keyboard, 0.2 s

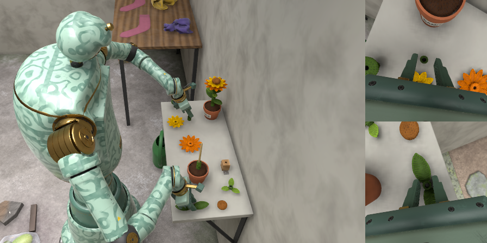R 94 1108 627, 44 90 -1, -3 0 -100, 25. L 85 1073 1126, 42 90 14, 32 0 -95, 36. Base. Camera 1131, 3 71 70, 100 -5 0

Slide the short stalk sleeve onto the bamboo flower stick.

R> a1 x14
